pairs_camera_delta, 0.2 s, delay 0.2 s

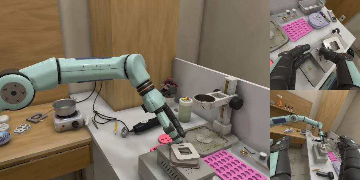R 55 115 182, -22 -29 93, 94 -33 12, 152, tips 0 -92 177, 15 90 178, -15 90 178. L 141 155 720, 55 84 -3, -17 8 -98, 28, tips 0 26 177, 15 -24 178, -15 -24 178. Camera 585, 0 -93 -37

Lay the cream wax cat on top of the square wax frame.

R: position x=+0 y=+0 z=+0 | L: position x=+0 y=+3 z=+2 grip=+1 thumb thumb_x=+0 thumb_y=+0 thumb_z=+0 index index_x=+0 index_y=+0 index_z=+0 middle middle_x=+0 middle_y=+0 middle_z=+0
